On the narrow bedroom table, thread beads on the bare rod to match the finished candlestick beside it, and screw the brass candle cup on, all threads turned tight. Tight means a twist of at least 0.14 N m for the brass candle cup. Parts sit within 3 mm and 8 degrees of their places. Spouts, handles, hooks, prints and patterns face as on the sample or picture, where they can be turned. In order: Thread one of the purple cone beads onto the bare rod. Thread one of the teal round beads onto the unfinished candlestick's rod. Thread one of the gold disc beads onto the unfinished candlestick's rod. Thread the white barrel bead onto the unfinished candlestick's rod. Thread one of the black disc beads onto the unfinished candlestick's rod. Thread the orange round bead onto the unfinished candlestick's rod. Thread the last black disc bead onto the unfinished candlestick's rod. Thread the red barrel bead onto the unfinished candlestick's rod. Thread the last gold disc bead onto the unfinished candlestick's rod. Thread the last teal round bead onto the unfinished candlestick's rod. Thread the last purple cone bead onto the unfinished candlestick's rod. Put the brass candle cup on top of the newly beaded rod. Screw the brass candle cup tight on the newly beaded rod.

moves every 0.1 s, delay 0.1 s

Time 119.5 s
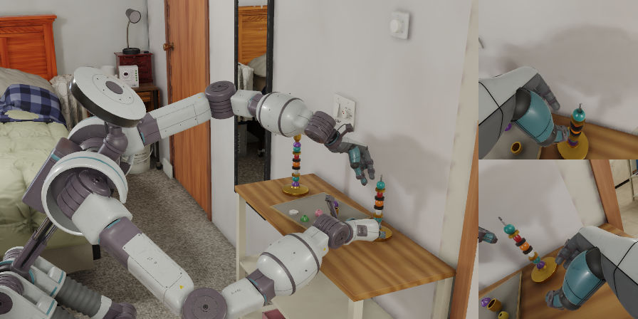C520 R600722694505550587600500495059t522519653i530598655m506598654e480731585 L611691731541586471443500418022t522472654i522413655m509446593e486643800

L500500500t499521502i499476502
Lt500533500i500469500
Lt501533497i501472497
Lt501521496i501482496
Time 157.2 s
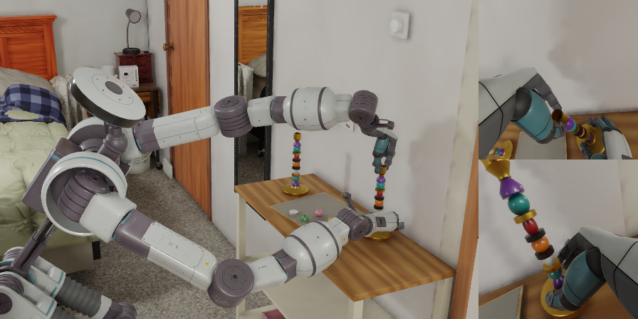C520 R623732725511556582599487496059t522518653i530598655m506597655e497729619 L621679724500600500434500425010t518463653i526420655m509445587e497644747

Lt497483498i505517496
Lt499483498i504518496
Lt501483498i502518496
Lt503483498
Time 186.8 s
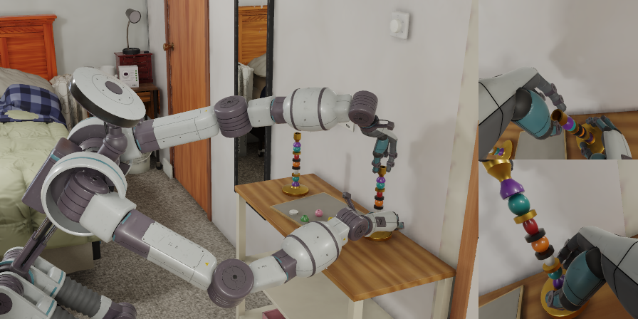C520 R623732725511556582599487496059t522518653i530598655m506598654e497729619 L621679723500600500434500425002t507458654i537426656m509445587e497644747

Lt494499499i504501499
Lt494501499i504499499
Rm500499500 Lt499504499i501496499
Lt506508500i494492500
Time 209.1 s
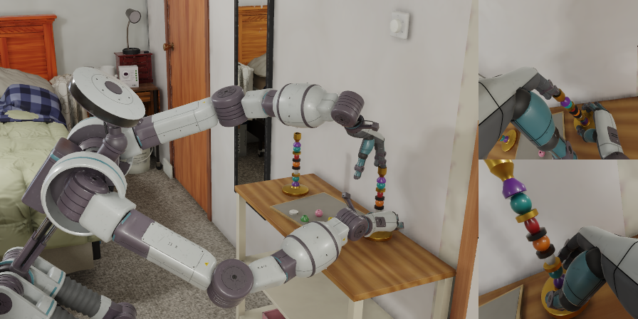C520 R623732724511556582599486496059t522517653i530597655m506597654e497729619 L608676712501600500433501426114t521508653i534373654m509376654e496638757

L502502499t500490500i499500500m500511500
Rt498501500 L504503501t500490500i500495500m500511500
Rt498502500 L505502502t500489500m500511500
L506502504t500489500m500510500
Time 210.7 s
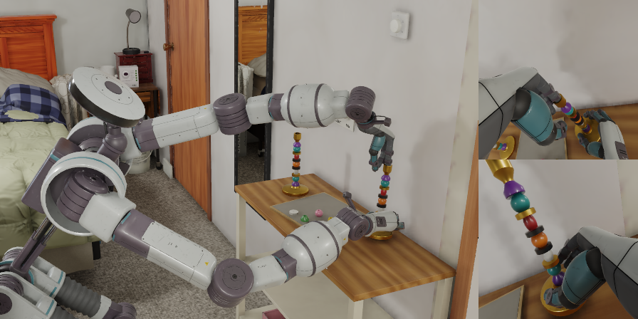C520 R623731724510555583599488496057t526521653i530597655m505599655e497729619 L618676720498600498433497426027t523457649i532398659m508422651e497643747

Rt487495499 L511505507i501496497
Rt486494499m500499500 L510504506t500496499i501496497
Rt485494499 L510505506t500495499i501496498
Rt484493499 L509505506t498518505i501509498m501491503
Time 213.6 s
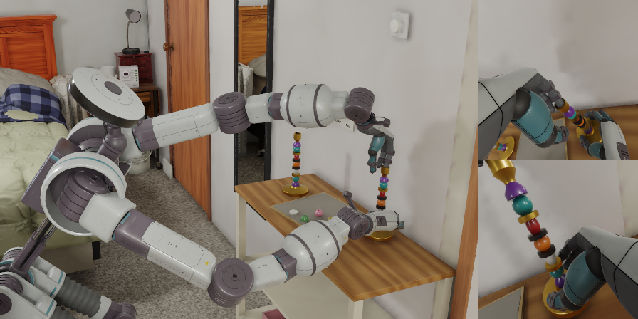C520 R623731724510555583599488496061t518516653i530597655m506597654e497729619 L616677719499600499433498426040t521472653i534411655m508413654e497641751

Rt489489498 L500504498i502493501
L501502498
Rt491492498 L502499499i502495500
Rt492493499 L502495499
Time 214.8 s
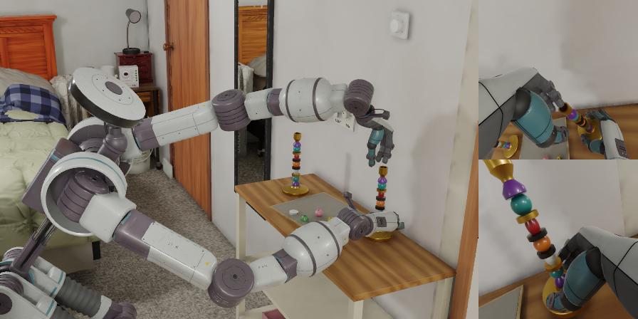C520 R623732724510556582599488496063t519514653i530597655m506598655e497729619 L615671718498600498433497426040t521472653i534412655m509412655e496639748

Rt496501499
Rt496502500
hold
Rt497503500m499500500
Rt497504500 L502502501
hold
Rt498505500
hold
Rt498506500 L502502501
Rt498506499m499499500 L508502505501500499500
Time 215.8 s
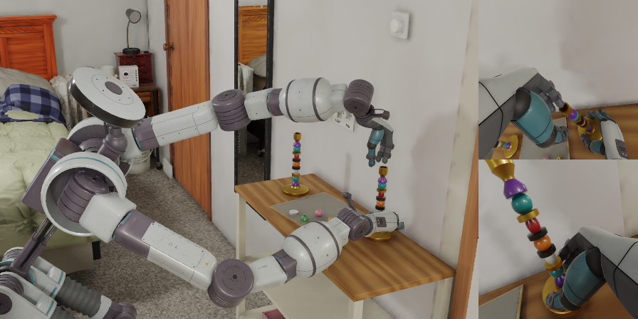C520 R623732724510556582599487496062t520515654i530597655m506598655e497729619 L615671718498600498433497426040t521472653i534412655m509412655e496639748

R501509502t498507499 L516503510
R502510501t499507499 L519507511501499499500
L516512509502499499500
R501509501 L511516506
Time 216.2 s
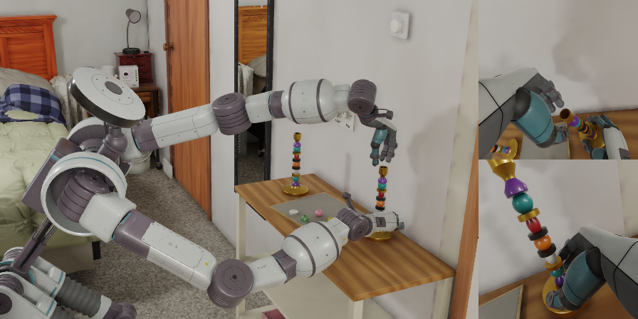C520 R623732724511556582599487496059t521518653i530597655m506598654e497729619 L621672722499600499433498426040t521472653i534412655m509412655e497643739

Rm498499500 L506518504501500499500
L503518501
L502517501
L502512500
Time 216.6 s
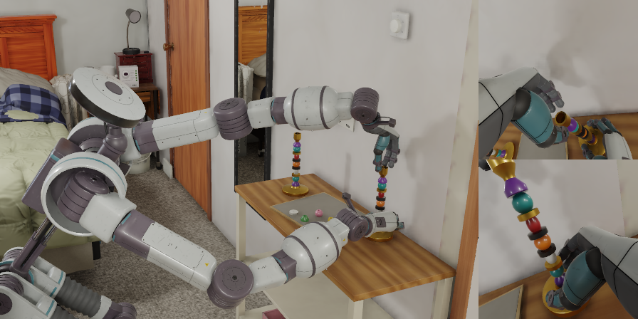C520 R623732724511556582599486496058t521520653i530597655m506598654e497729619 L622678723500600500433500426040t521472653i534412655m509412655e498646744

Rt498503500m498498501
L501502500
hold
Rt498502500
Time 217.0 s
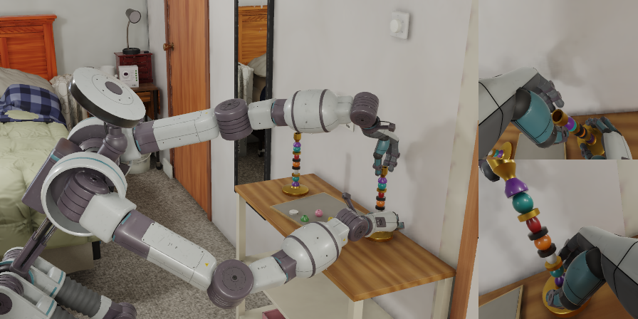C520 R623732724511556582599486496057t521520653i530597655m506598654e497729619 L622680723500600500433500426040t521472653i534412655m509412655e498646744

Rt498501500 Li500501500m500502500
Lt500496500i500505500m500505500
Rm499499501 Lm500506500
Rt498500500 Lt500496500i500506500m500506500
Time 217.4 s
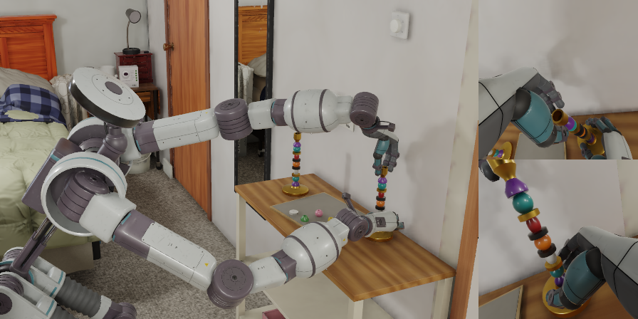C520 R623732724511556582599486496057t521520653i530597655m506597654e497729619 L622680723500600500433500426033t521469653i534416655m509416655e498646744

Lt500496500i500506500m500506500
Li500506500m500506500
Rt498499499 Lt500496500i500506500m500506500
Lt500501500i500503500m500506500
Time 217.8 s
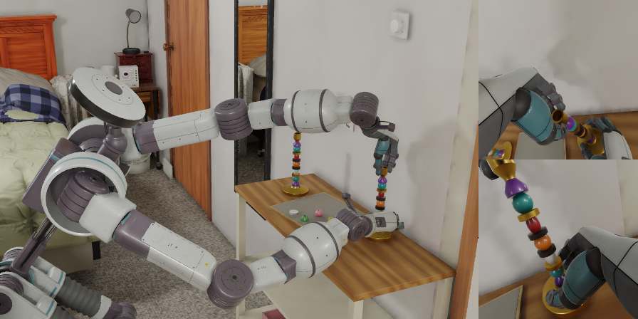C520 R623732724511556582599486496057t522520653i530597655m506597655e497729619 L622680723500600500433500426023t521466653i534422655m509424655e498646744

Li500500499m500503499
Rt498499500 Lt501492498i499505498m499503498
Lt501482495i498509497m499506496
Rm498500500 Lt501481496i498510498m499507497
Rt498499500
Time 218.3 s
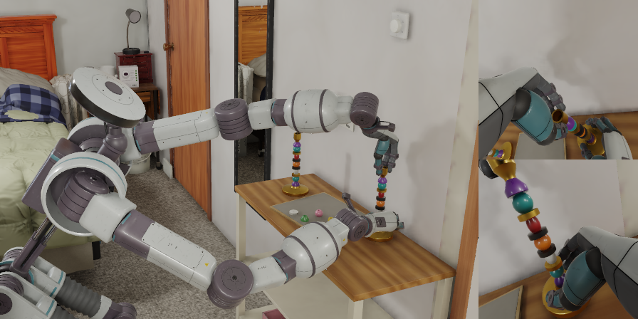C520 R623732724511556582599486496057t522519653i530597655m506597654e497729619 L622680723500600500433500426020t521465653i533424655m509426654e498646744

Rm498501500 Lt502484496
Rt498498500 Li499510497
hold
Rt498498501
hold
Rt498497501 Lt502482495m500507497
Rt498497500
Lt502481495i498511497m500508497
Rm499500501
Li498511496
hold
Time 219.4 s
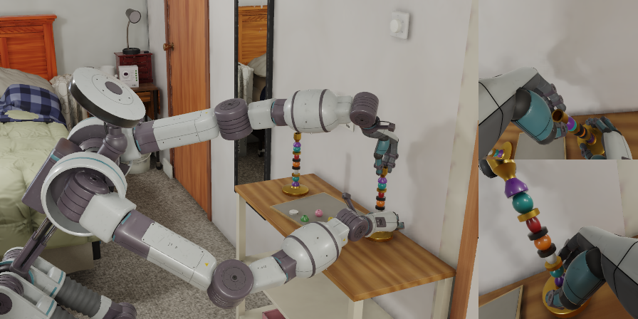C520 R623732724511556582599486496058t522519654i530597655m506597654e497729619 L622680723500600500433500426019t521465653i534424655m509426654e498646745

hold
Rt497497499m498501501 L502501500500506500500t502480494
L502501500500512500500e499492526
L501501501499515500500t502479493m499508496
Rt498498500 L501501500499515500500t501476493i498513496m499509496
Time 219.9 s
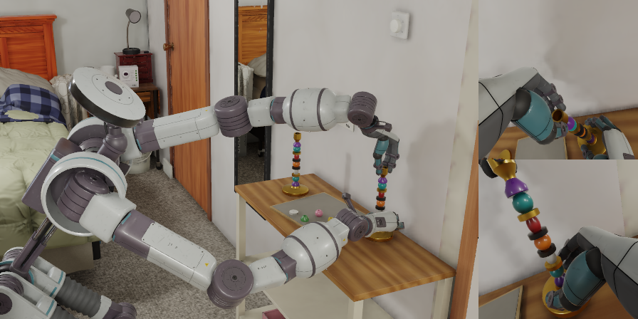C520 R623732724511556582599486496060t521517653i530597655m506597654e496729619 L622680723500600501424501435019t523464653i534423655m509427654e497644753

Rt498499500 L502501500499515500500
L502501500500515501500i497514495
L502501500500515501500t499477493
Rt498500500 L502501499499515500500
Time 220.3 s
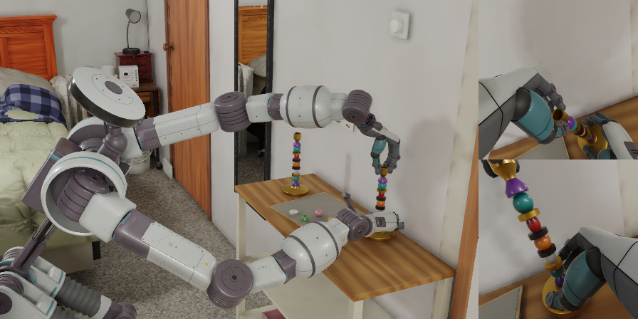C520 R623732724512556582599486496060t521517653i530597655m506598654e496729619 L622680724500600501412500452018t524464653i533423655m508428654e497644762

L502501499499515500500
Rm499501501 L501502500499515500500
Rt498501500 L501501499499515500500t496478493m500507497
Rt498501501 L502501499500515500500
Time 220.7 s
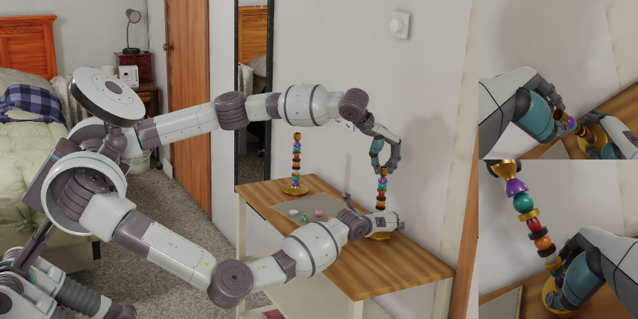C520 R624732724512556582599486496060t521517653i530597655m506598654e496729619 L622680724501600500404501471018t525463653i533422655m508428654e496645769

L502501499500515501500
L501501499499515501500e500502509
L501502499499515500500
Rm499500501 L501501499499515500500t496478493
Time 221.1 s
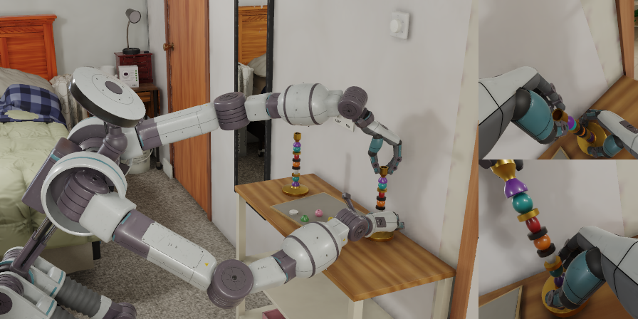C520 R624732724512556582599486496059t522518654i530597655m506598654e496729619 L623680723500600501400500491018t524463653i533422655m508427654e496646773

Rt498501499 L501501499500516500500
L501502499500515501500
L501501499500515501500t495479493
Rm498500501 L500501499499514501500
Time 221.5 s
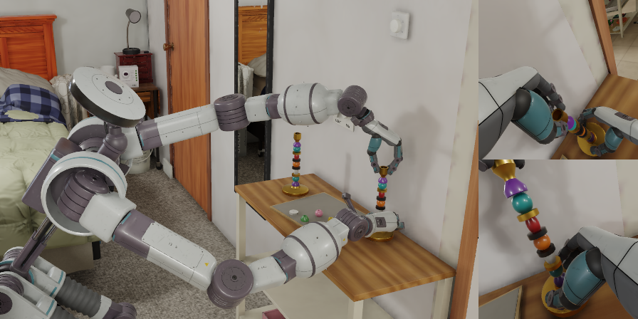C520 R624732724512556582599486495059t522518653i530597655m506598655e496729619 L623680723500600501401500512018t523463653i533422655m508427654e496649775

L500501499499510500500
hold
Rm498500501
hold
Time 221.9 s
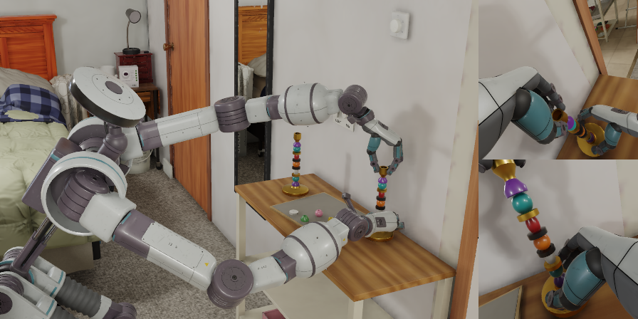C520 R623732724512556582599486496059t522518653i530597655m506598655e496729619 L623680723501600500402501521018t522463653i533422655m508427654e496650776

L501501499t495479493
hold
Rt498502500
L501501499500503501500
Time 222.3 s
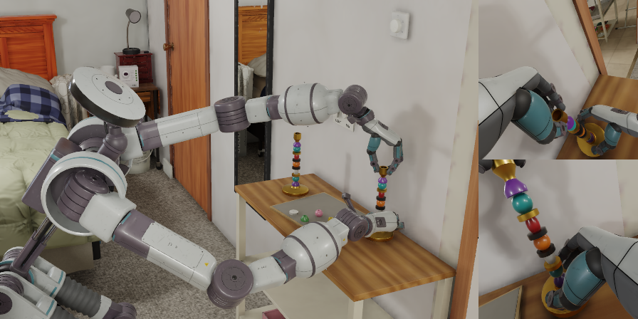C520 R623732724512556582599486496059t522518653i530597655m506598655e496729619 L623680723501600500402501521018t521463653i533423655m508426654e496650776

L501501499500507501500
L501501499500509501500
L501501499500508500500
L501501499500505500500
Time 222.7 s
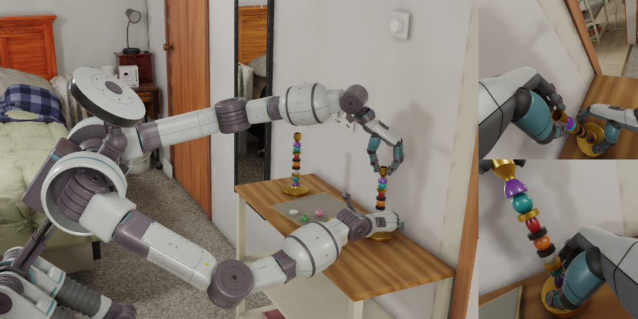C520 R623732724512556582599486496059t522518653i530597655m506598655e496729619 L623680723501600501405500530018t519463653i533423655m508426655e496652776

hold
Rt498502499m499499501 L501501499500501501500
hold
hold
